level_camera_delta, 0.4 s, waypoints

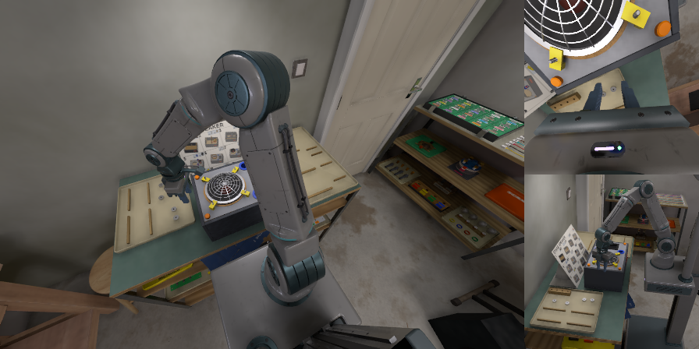R -285 560 362, -2 100 -1, 7 -1 -100, 35. Base. Camera 1599, 0 77 64, 100 0 0

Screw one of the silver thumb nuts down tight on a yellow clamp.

R398635495502479497500 B500500500
